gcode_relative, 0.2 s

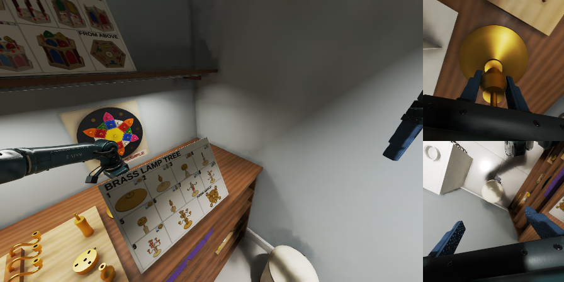R 349 -400 416, -1 0 -100, 0 100 0, 110. L 550 394 85, 1 0 -100, 48 88 0, 41. Base. Head 1 29. Camera 120 2 566, 87 1 -49, 2 -100 0

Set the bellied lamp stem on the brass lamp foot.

T2 G91 G1 X-1.4 Y0.3 Z-4.1 A0.0 B0.5 C0.0 S31.3
